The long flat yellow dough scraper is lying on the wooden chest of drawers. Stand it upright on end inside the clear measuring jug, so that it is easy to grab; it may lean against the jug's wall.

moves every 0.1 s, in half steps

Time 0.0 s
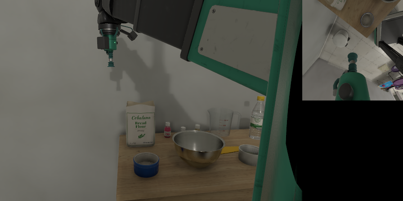C512 R465504399500600500584500446040e479463380

hold
R507502502
R517506504500498500500
R536512511500496500500
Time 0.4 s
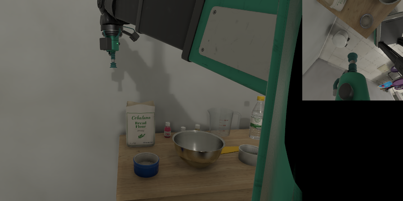C512 R467505400500600500585500447040e480464380

R557520520500494500500
R577528526500492500500
R589532530500490500500
R595536531500488500500
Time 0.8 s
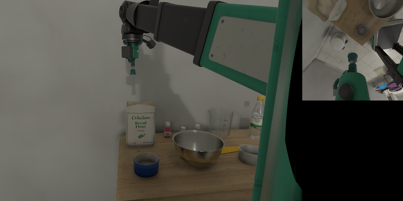C512 R484511405500600500588500453040e494469384

R595538531500488500500
R597540530500488500500
R595542531502488499500
R593542531502488499500
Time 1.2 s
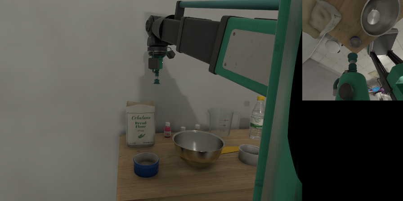C512 R505520412500600500592500461040e512477389

R593544531500486500500
R591546530500486500500
R589546530502486499500
R587550528502486499500
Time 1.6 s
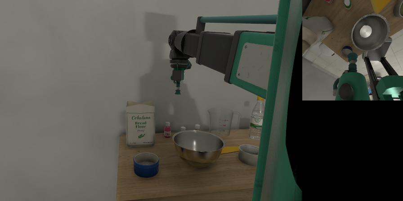C512 R525530419500600500596500471040e530485394

R587552528500486500500
R587556528499486498500
R586558529499486498500
R584562528500484500500
